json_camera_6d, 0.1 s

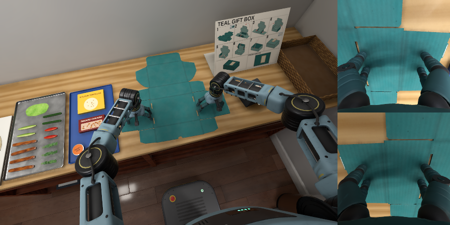R 226 -38 898, 2 42 91, -98 17 -6, 106, tips 19 -61 131, 19 61 131, -19 61 131, -19 -61 131. L -158 28 875, 2 42 91, -98 17 -5, 106, tips 19 61 131, 19 -61 131, -19 -61 131, -19 61 131. Base. Camera 1681, -2 -42 -91
{"right": {"position": [0.226, -0.038, 0.898], "rotation": [0.183, 0.889, -0.420, -0.983, 0.175, -0.058], "gripper": 0.106, "thumb": [0.019, -0.061, 0.131], "index": [0.019, 0.061, 0.131], "middle": [-0.019, 0.061, 0.131], "ring": [-0.019, -0.061, 0.131]}, "left": {"position": [-0.158, 0.028, 0.875], "rotation": [0.177, 0.890, -0.419, -0.984, 0.171, -0.053], "gripper": 0.106, "thumb": [0.019, 0.061, 0.131], "index": [0.019, -0.061, 0.131], "middle": [-0.019, -0.061, 0.131], "ring": [-0.019, 0.061, 0.131]}, "base": [0.000, 0.000, 0.000]}

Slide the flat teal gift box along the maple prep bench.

{"right": {"position": [0.229, -0.027, 0.899], "rotation": [0.183, 0.890, -0.418, -0.983, 0.175, -0.058], "gripper": 0.106, "thumb": [0.019, -0.061, 0.131], "index": [0.019, 0.062, 0.131], "middle": [-0.019, 0.061, 0.131], "ring": [-0.019, -0.061, 0.131]}, "left": {"position": [-0.155, 0.040, 0.878], "rotation": [0.178, 0.891, -0.417, -0.984, 0.171, -0.055], "gripper": 0.106, "thumb": [0.019, 0.061, 0.131], "index": [0.019, -0.061, 0.131], "middle": [-0.019, -0.061, 0.131], "ring": [-0.019, 0.061, 0.131]}, "base": [0.000, 0.000, 0.000]}
